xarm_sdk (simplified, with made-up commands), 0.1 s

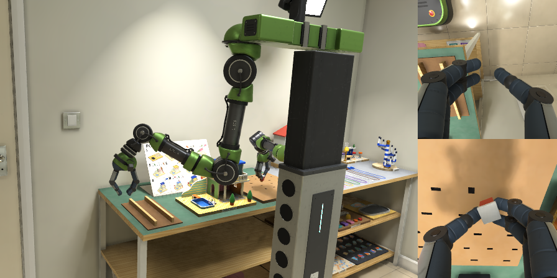R 505 -346 95, -2 3 -100, -16 99 3, 11, tips 0 -14 145, 12 16 147, -12 12 145. L 306 570 208, 0 0 -100, 17 99 0, 18, tips 0 18 146, 12 -17 147, -12 -17 147. Base. Camera -936 1049 680, 81 -56 -19, -56 -83 5
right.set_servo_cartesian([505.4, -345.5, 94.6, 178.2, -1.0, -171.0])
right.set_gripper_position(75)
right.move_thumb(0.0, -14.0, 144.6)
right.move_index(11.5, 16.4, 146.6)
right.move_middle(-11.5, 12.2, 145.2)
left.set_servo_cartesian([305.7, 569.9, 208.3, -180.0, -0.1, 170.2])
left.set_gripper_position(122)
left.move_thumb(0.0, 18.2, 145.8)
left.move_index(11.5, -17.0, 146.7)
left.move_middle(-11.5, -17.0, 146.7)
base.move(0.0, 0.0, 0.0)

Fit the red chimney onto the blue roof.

right.set_servo_cartesian([514.0, -303.0, 140.1, 178.0, -2.5, -158.0])
right.set_gripper_position(2)
right.move_thumb(0.0, -7.3, 142.5)
right.move_index(11.5, 6.4, 143.5)
right.move_middle(-11.5, 11.2, 144.2)
left.set_servo_cartesian([305.6, 569.9, 208.3, -179.9, -0.1, 170.2])
left.move_thumb(0.0, 18.1, 145.9)
left.move_index(11.5, -17.1, 146.7)
left.move_middle(-11.5, -17.1, 146.7)
base.move(0.0, -0.2, 0.0)
